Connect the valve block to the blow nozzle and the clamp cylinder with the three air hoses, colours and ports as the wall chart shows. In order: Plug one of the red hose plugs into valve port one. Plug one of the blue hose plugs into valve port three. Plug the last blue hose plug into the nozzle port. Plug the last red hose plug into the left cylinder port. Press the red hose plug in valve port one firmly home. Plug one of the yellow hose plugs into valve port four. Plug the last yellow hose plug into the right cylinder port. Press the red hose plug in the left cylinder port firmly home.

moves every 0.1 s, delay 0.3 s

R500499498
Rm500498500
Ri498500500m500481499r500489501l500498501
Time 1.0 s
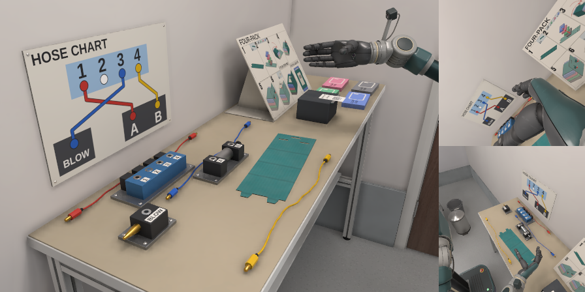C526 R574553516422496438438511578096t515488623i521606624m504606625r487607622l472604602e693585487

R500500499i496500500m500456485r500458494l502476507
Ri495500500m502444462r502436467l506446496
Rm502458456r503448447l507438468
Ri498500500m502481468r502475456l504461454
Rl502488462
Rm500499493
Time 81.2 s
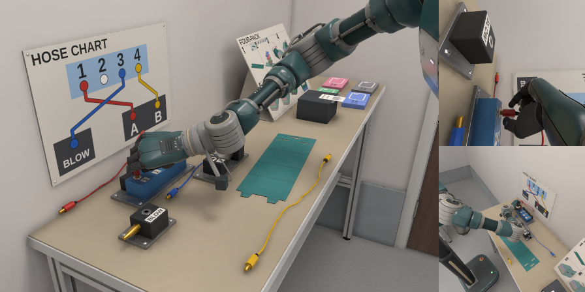C526 R459604444438561549424471441010t514530624i515565625m507545571r490541564l479539557e561549488

hold
R500499499r500499501
Rm500499501
hold
R501499500m500500501
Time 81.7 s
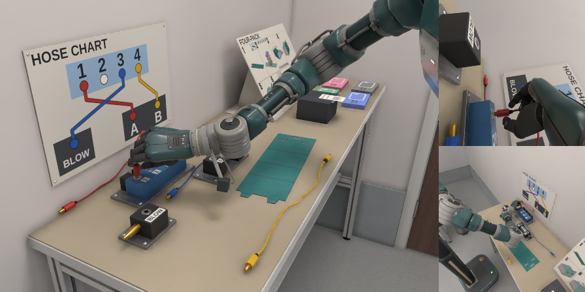C526 R459601444430557543429455445010t515530624i515565625m506544573r490541566l478539560e567553489

R501499501t500502500i500497500e499496502
R501499501t500504500i500495500
Ri501495500
Rt501504500i501494500
Rt500503501i500499500
Rt500503500
Rt500504500i500501499
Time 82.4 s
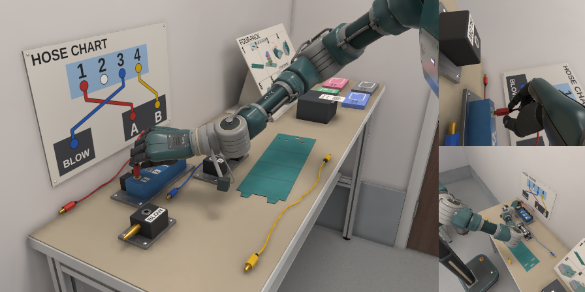C526 R459601445430557543429456445005t515533624i515562626m506544574r490540566l478539560e567552489

Rt500506500
Rt501508498i502489497m500500499r500500499l501500499
Rt502512496i503483495m500500497r500500497l501500497
Rt502511495i503482495
R502501498t501514494i502483494m500500497r500500497
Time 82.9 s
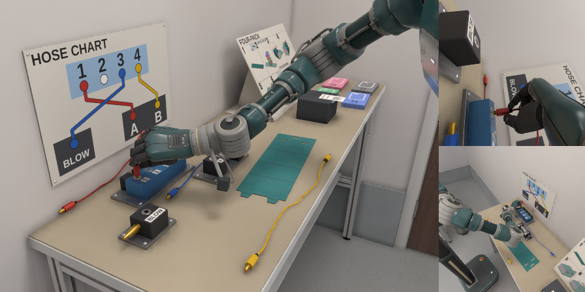C526 R459601445430557543429456445001t515537625i516562626m506544575r490540566l478539560e567552489

R504504497499500501500t502517493i503481493m500500497r500500497l500500498
R504507498t501511496i502486495m500500497r500500497l500500498
R504508499499500501500t501505499i501492498m500500497r500500497l500500498
R503509500r500501499l500501499
Rl500501500
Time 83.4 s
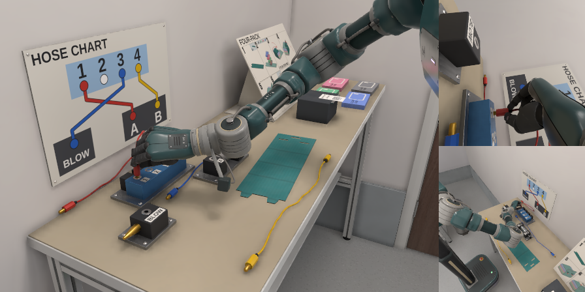C526 R460601444430557543430454445000t515539624i516559626m506544571r490540563l479539556e568553489

R501507501500500499500i502489497m500499501r500501501l500500501
hold
Rt501503499r500500501
hold
R502507500
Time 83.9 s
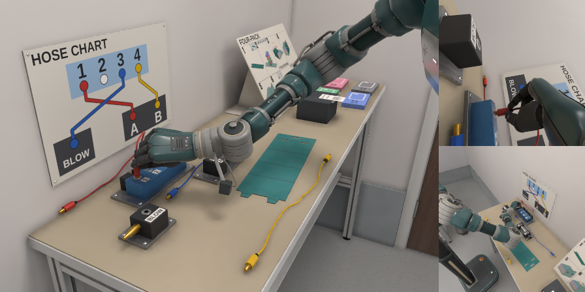C526 R460602444429556542431452446000t514542623i515562626m506544568r490540561l478540555e568554489

R504510501
R505512502
R505514503
R504514503m500500501l501500501
R503514503
R502514502i503484496
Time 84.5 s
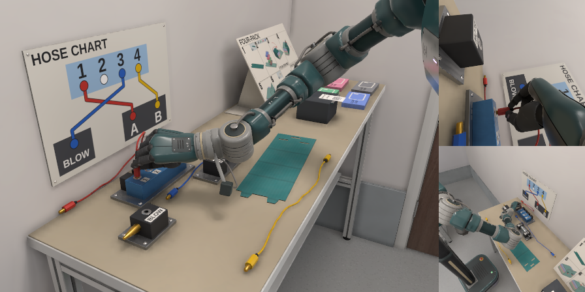C526 R461602444428555542431452446000t514543623i515564627m506543569r490540562l478540555e569554489

Rt501502499i502487496
R500503505t501503499i501487496m500500499
R500502504t501504499i501487496r499501499l500500499
Rt501504499i502485495
R500502504i502485495m500500499
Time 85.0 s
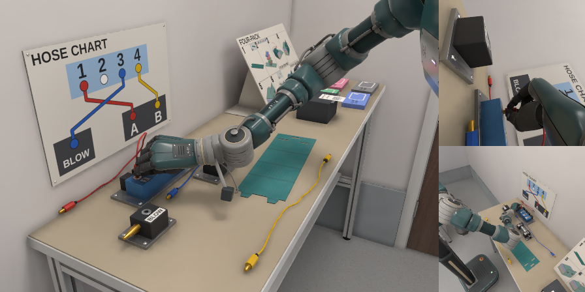C526 R461606444429556541431453445000t515545622i517560626m506543570r490540562l479540556e569556488

Rt501505498i503484494r500500499l500500499
Rt500506497i502483493m500501498
Rt501507497i503482493
R500501504i503481492
R498498500t501509496i503480492
R497497497t501508496i502481492m500500501
R497497497t500501499i501489495m500500502r500500502l501500501
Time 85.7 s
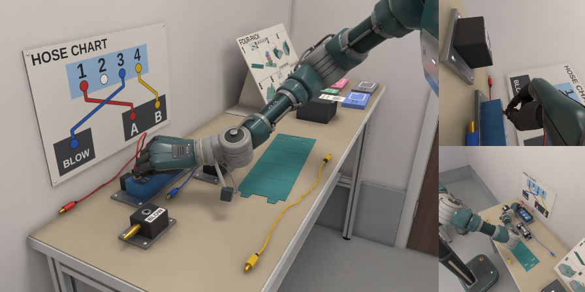C526 R461606444429556541431453445000t516547621i516558626m506544567r490541560l478540555e569556488

Rt500490502i500501499m500499504l501499503
R499498500t499485502i498508500m500499504l501498503
Rt499485502i498509501m500499504r500500502l500499503
Rt499489501i498509501m500500502r500500502
Rt500496501i499506501m500500502r500500502
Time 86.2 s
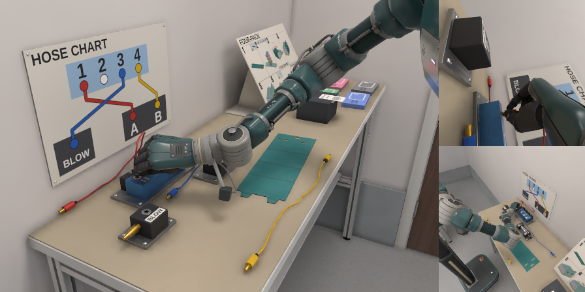C526 R460605443429557542430453446000t516542622i517556624m506544570r490541562l479539557e568556487

Ri500502500r500500502l500501501
R501498499i500499500
R500491500501500499500t501499500
R499486501502500498500t501500500
R499489501
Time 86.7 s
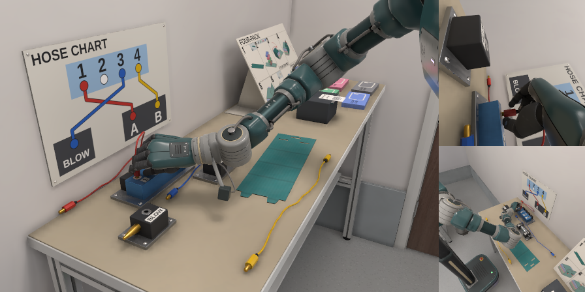C526 R460605443429557542430453446010t514529624i515566625m506543574r490541565l478539559e568556487

hold
hold
R500499501
R500499503t500503500i500497500e498496503
R500499503t500505500i501495500
Rt500505500
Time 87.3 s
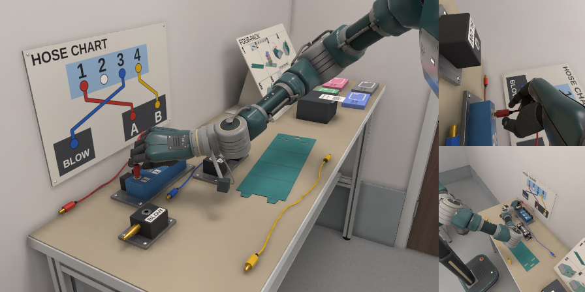C526 R459601444430557543429455445010t515529625i515565625m506543574r490541565l478539559e568553489

Rt500505500i501495500
Rt500505500i499500500
Rt500505500
Rt500505498i501493498
Rt501512495i503483494m500500497r500500498l501500498
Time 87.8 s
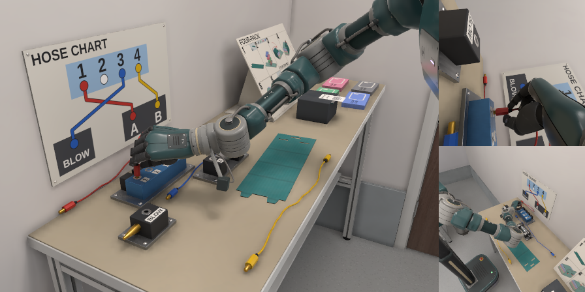C526 R459601445430557543429455445003t515534625i516561626m506543574r490541565l478539559e567552490

Rt502520491i504476491r500500497
Rt502521492i504476491m500500497l501500497
Rt502522492i504477491m500500497r500500497
R502501498t503522491m500500497r500500497l501500498
R504504497499500500500t503525489i503473487m500500497l500500498
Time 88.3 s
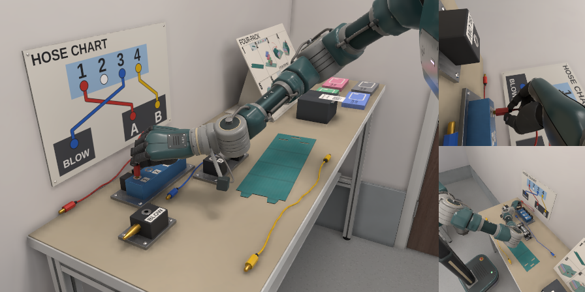C526 R459601445430557543429455445000t515537624i516559625m506543572r490541564l479539558e567552490

R505507497499500501500t503527487i502470485m500500497r500500497l500500498
R504510499499500501500m500500497l500500498
R503509500i504469485m500500497r500501497l500501498
Rm500500497l500501498
hold
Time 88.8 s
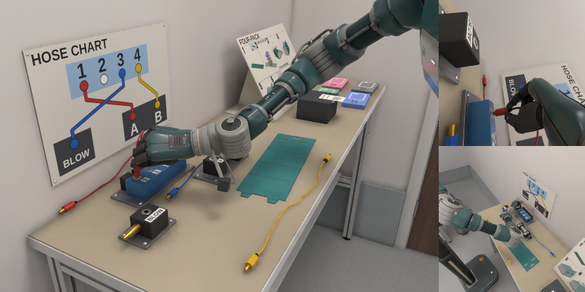C526 R460601444429556543430454446000t514539623i518559626m506544568r490540560l479539555e568553489

Rm500501498r499501499l500501498
R502507501
R503509502500500499500
R504512503r500501499l500501500
R504514503
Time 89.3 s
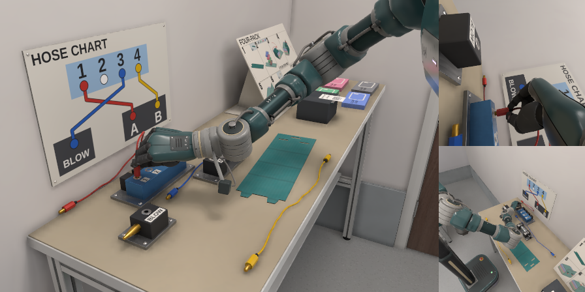C526 R460601444429556542431452446000t512541623i515560626m507544564r490541557l478541552e568554489

R504515502t505519492i505471487
R504516501t506512495i505472488
hold
R502516501t506513494i505469486m500500501r500500501l501499501
R501516502t507514494i506468486
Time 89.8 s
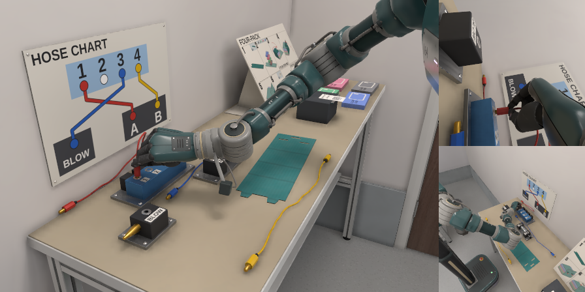C526 R460602445428555542432451446000t511548620i515562627m507545563r490543556l478542551e569555489

R501516501t507515493i506467485
R501515500
Rt508517492i507465484m500500499r500500499l500501499
hold
hold
